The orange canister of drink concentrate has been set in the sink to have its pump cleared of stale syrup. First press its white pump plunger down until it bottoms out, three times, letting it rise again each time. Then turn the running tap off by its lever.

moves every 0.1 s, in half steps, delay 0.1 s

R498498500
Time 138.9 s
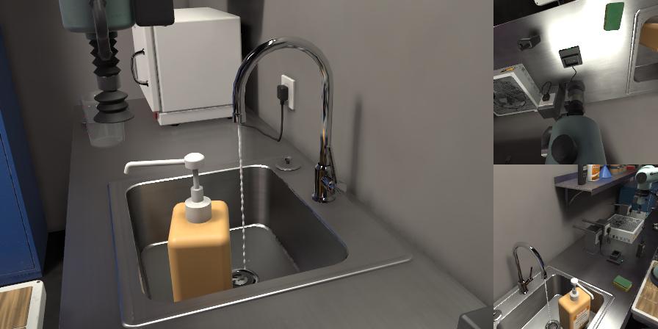C524 R477522317500600500469500595040e384461303

R498502514
R496508535
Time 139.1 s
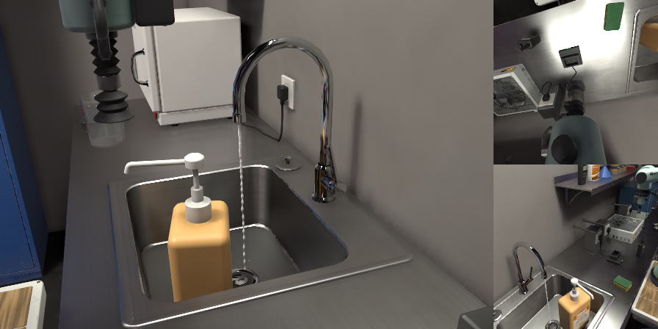C524 R477522318500600500469500595040e385461303

R497514559
R498518579
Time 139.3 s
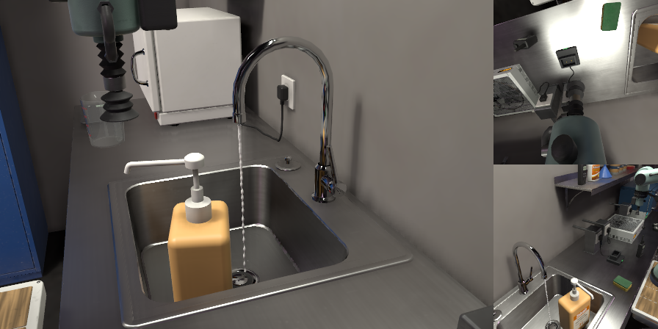C524 R476523322500600500469500595040e385461303

R496522593
R494522599
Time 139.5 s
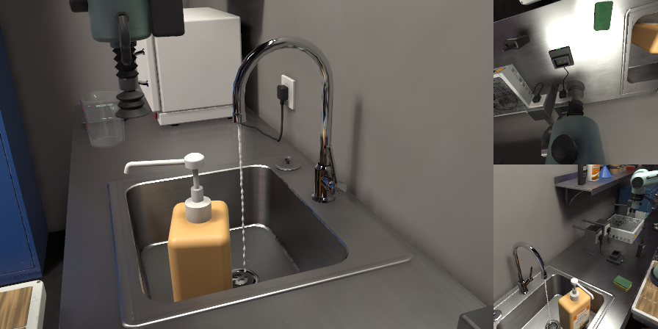C524 R476526334500600500469500595040e389459305

R495524601
R497524601
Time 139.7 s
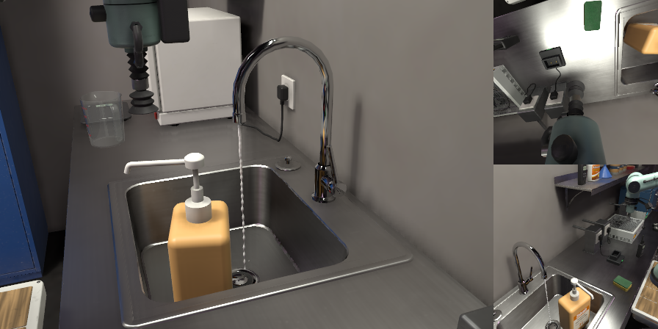C524 R476528343500600499469500595040e391459305

R497524601
R497526601
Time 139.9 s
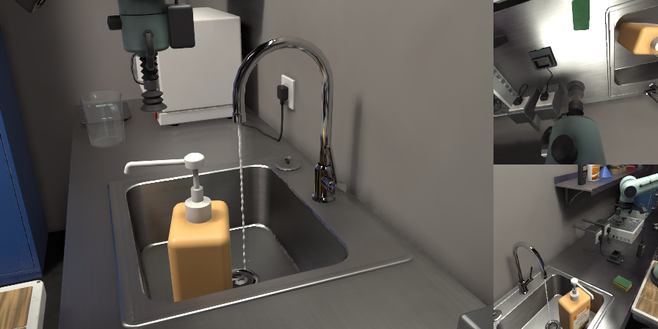C524 R475532357500600499469501595040e399457309

R497526601
R497526601
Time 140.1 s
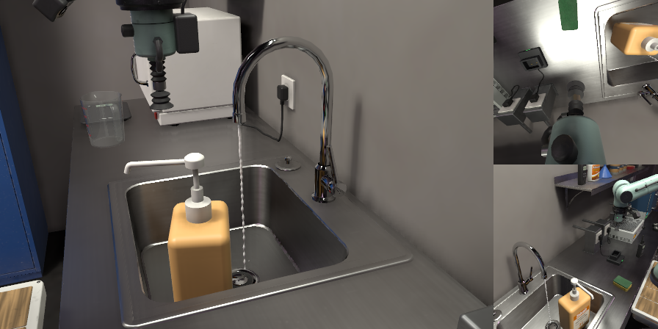C524 R475534366500600499469501595040e402456311

R497528601
R496530599
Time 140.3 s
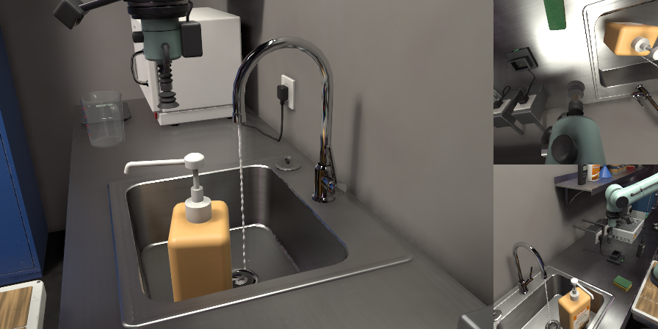C524 R475538380500600499469501595040e414456317

R496528599
R496530599
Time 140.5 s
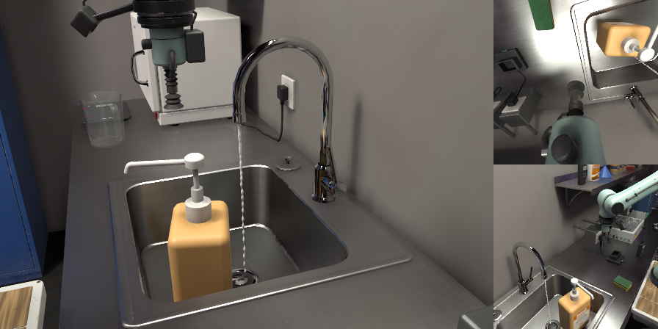C524 R474542392500600499469501595040e422456322

R496534597
R496536597
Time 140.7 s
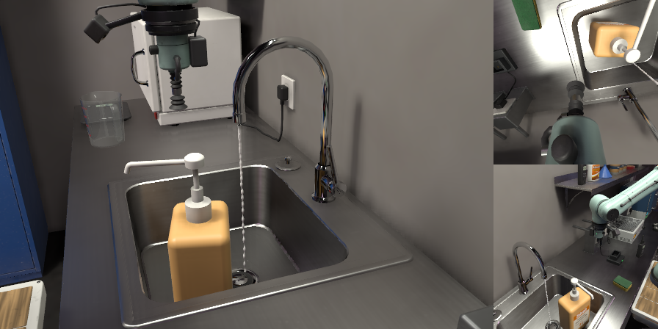C524 R474545400500600499469501595040e426457325

R496538595
R496542593
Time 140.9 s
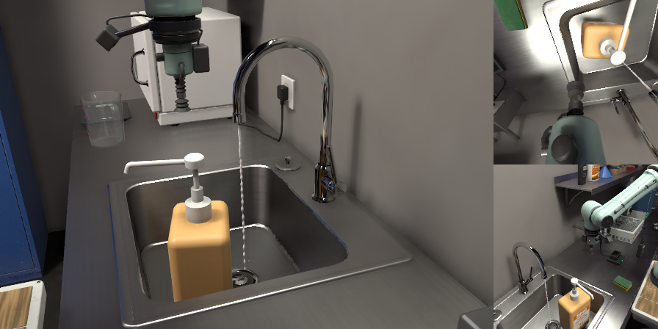C524 R473550414500600499469500595040e437461336

R496544583
R497544569
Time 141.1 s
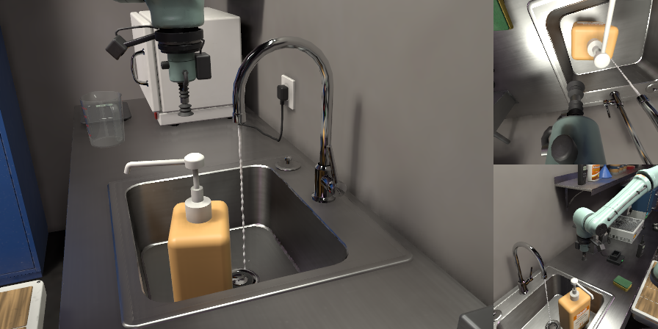C524 R473556424500600499469501595040e443465344

R496538551
R498532531
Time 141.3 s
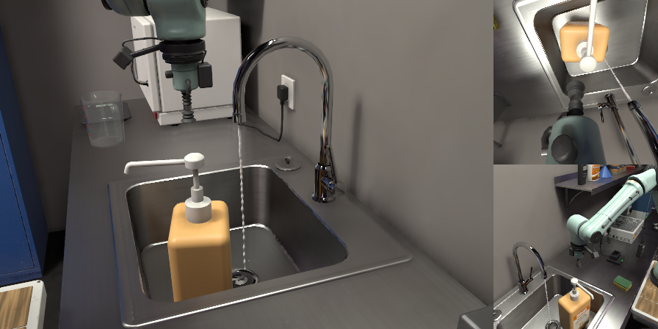C524 R473560430500600499469500595040e447468350

R498518514
R499506504
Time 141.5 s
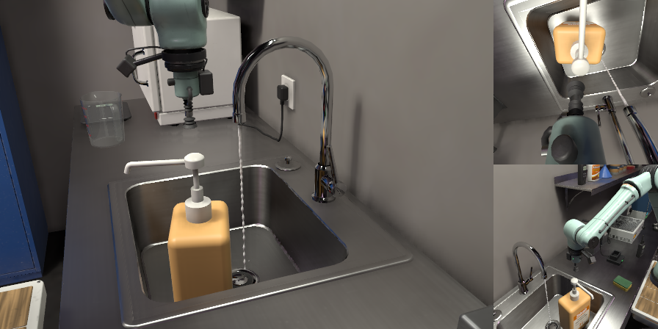C524 R473563432500600500469500595040e448469352

hold
hold
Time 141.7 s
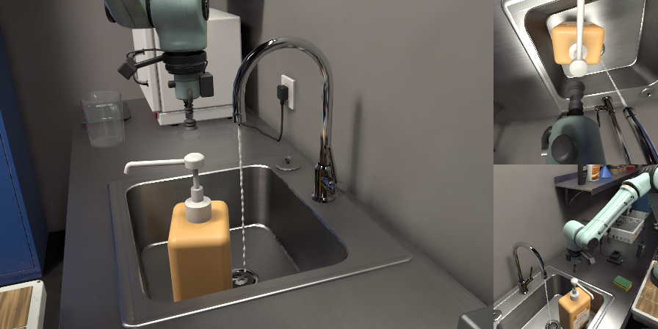C524 R473563432500600500469500595040e448469352

hold
hold
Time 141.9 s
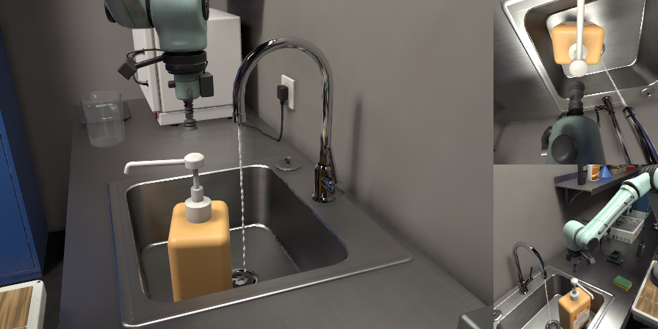C524 R473563432500600500469500595040e448469352

hold
R498494496
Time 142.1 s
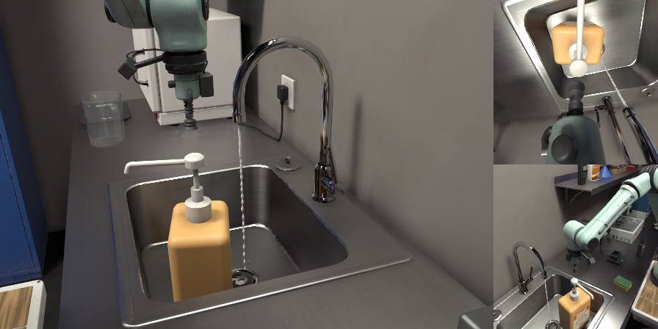C524 R473563432500600500469500595040e448469352

hold
hold
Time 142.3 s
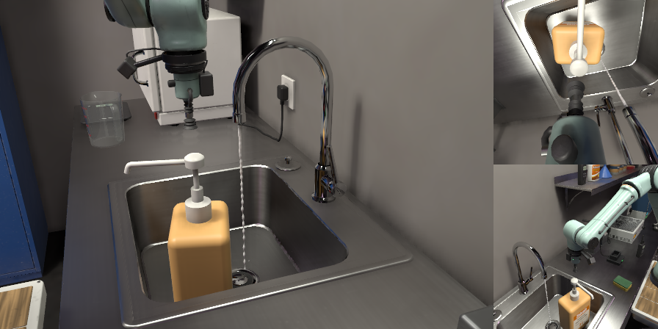C524 R473562432500600500469500595040e448469352

R498500498
R498512500
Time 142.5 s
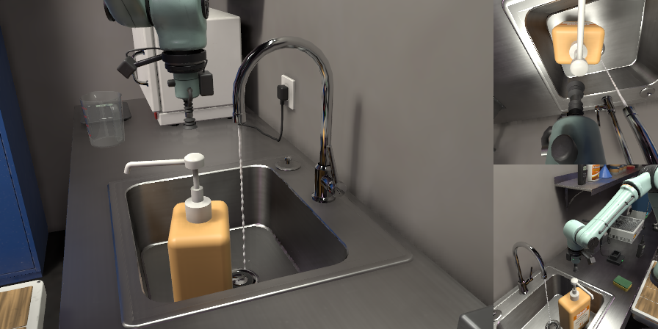C524 R473563432500600500469500595040e448469352

R498524502
R501536506
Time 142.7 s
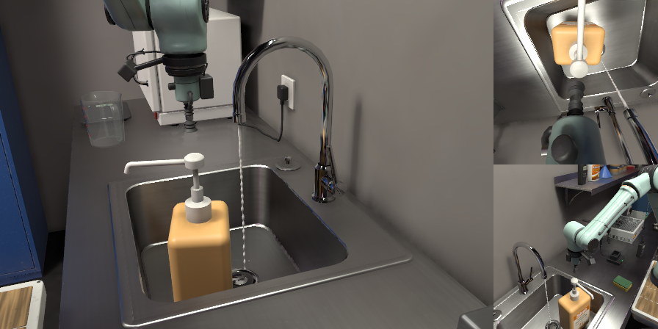C524 R473566432500600500469500595040e448470353

R501546506
R500544504
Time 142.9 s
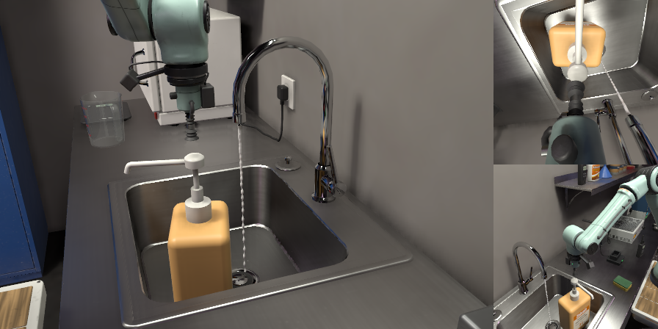C524 R473569433500600500469500595040e449471354

R500534500
R498536498
